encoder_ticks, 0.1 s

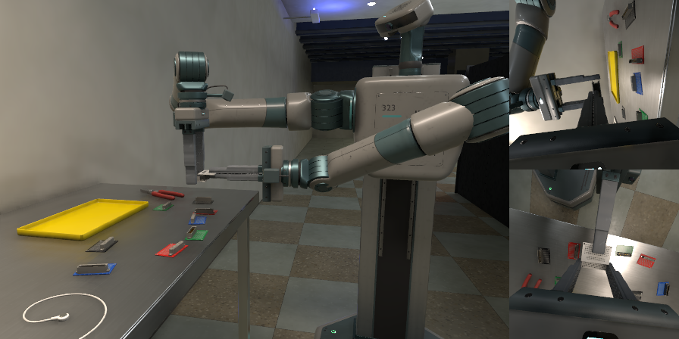R joints 70 82 -51 115 96 -109 113, 443 -515 113, -1 1 -100, 98 18 -1, 59. L joints 92 -17 -115 95 -34 -40 -139, 437 -466 124, 18 -98 -1, 0 1 -100, 0. Torso joints 609. Camera 1214 -126 274, -94 -29 -17, -29 96 0
2849,2979,1466,3358,3142,811,3335,59,3093,1853,742,3130,1657,1592,466,0,609

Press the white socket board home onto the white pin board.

2847,2980,1464,3362,3138,812,3337,47,3091,1853,744,3129,1654,1592,468,0,609
